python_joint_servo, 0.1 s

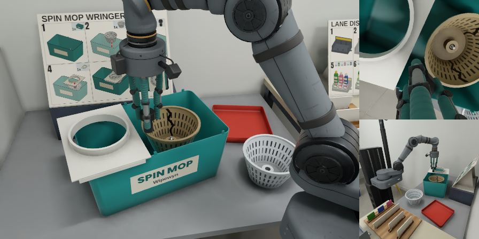R joints -53 1 30 71 -29 96 -61, 411 441 256, 0 -1 -100, 99 -11 0, 38. Torso joints 672. Camera -190 466 691, 79 -14 -59, -16 -99 2
arm.servo_j([-0.918, 0.024, 0.524, 1.235, -0.508, 1.668, -1.068])
arm.gripper.move(0.038)
torso.move(0.672)

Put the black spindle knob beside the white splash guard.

arm.servo_j([-1.003, 0.054, 0.541, 1.193, -0.514, 1.693, -0.706])
arm.gripper.move(0.028)
